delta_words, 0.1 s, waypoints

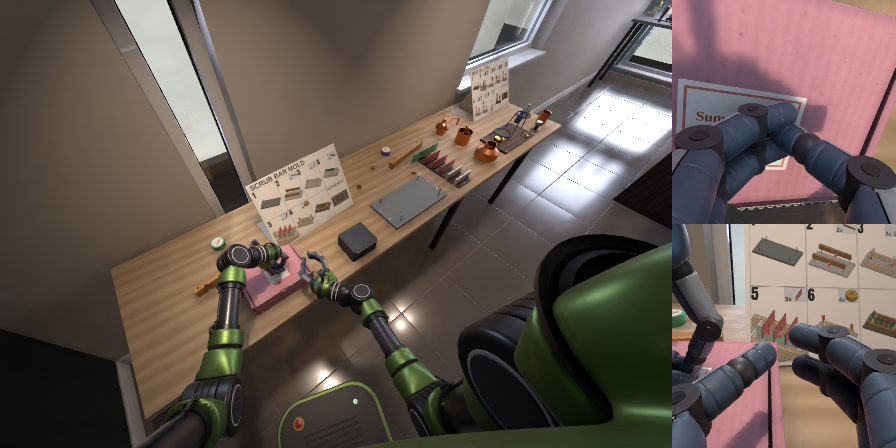R -99 779 456, -53 3 85, 84 -15 53, 8, tips 0 -14 145, 12 12 147, -12 12 147. L -200 830 451, 16 97 19, 73 -25 64, 0, tips 0 -1 143, 12 -1 145, -12 0 145. Base. Camera 916, 0 79 62, 100 0 0

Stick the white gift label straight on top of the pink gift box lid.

R away 1 tipaway 0 open 1t500500501i500500500m500501500 L right 11 up 5 away 7 tipaway 0t500496498i500504498m500503499 B500500500
